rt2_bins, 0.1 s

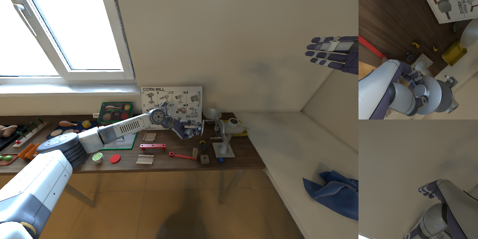R 484 -368 572, 64 77 -2, 77 -64 -4, 96, tips 15 -12 123, 21 106 124, 4 106 125, -13 107 122, -28 104 102. L 573 -111 197, -5 -100 4, -16 5 99, 21, tips 17 -30 124, 24 -66 125, 5 -66 124, -10 -43 56, -22 -42 51. Head -2 40. Camera 135 -2 621, 76 -2 -64, -3 -100 0

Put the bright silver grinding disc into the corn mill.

0 128 128 128 128 128 128 0 128 128 128 128 128 128 128 128 128 128 128 128 128 128 128 127 120 127 127 129 140 237 128 128 128 128 128 128 128 128 128 128 128 128 128 128 128 128 128
